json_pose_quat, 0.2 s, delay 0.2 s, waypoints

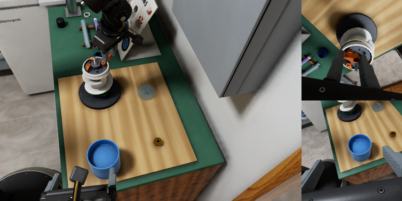R 453 -133 281, 2 76 -65, 100 0 3, 110. L 515 287 237, -14 14 -98, -69 -73 -1, 27. Camera 541 -329 837, 12 57 -81, 99 -12 6
{"right": {"position": [0.453, -0.133, 0.281], "rotation": [0.289, -0.639, -0.644, -0.307], "gripper": 0.110}, "left": {"position": [0.515, 0.287, 0.237], "rotation": [0.039, -0.925, 0.367, 0.090], "gripper": 0.027}}

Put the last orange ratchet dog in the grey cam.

{"right": {"position": [0.453, -0.133, 0.280], "rotation": [0.288, -0.639, -0.644, -0.306]}, "left": {"position": [0.499, 0.280, 0.243], "rotation": [0.050, -0.861, 0.500, 0.085], "gripper": 0.001}}
